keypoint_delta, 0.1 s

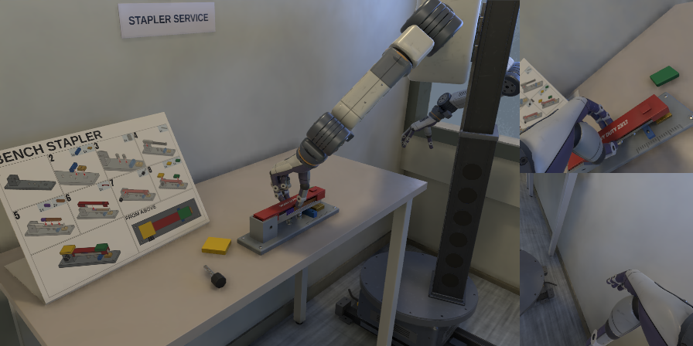R 710 629 1861, 0 100 0, -98 0 17, 96, tips 15 -12 123, 21 106 124, 4 106 125, -13 107 122, -28 104 102. L 76 464 960, -2 100 1, 72 2 -70, 27, tips 15 -23 124, 24 -66 126, 6 -66 125, -10 -43 56, -22 -41 51. Base. Camera 1339, 0 38 93, 100 0 0

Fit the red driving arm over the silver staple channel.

R500500500 L502500498489500510511500490t502478494i498512496m499509497r500500500l500500500 B500500500
